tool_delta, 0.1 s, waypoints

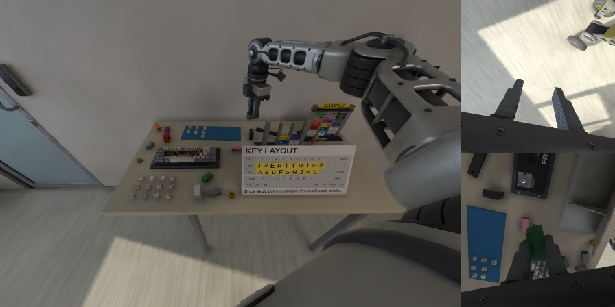R 89 316 543, -1 100 0, 40 1 -92, 21. L -453 298 -5, 0 100 0, 71 0 -70, 44. Base. Head -25 45. Camera 557, 0 71 71, 100 0 0

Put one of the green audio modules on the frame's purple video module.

R500500501500500500479 L500500500500500501500 B549495406 E500500
